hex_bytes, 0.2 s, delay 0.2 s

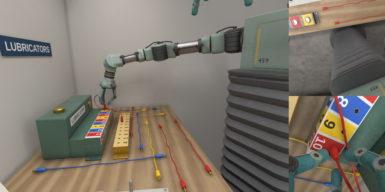R -243 257 953, -24 97 -1, -97 -24 -6, 28, tips 0 -22 147, 19 10 146, -19 11 147. L 195 -134 489, 0 100 0, -41 0 91, 142, tips 0 82 147, 71 -41 147, -71 -41 147. Base. Camera 384, -1 23 97, 100 3 0

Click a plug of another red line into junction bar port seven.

9086E464B91783868ACD3800800800800800800800800800800800800800800800000800800800800800800800800800800800800
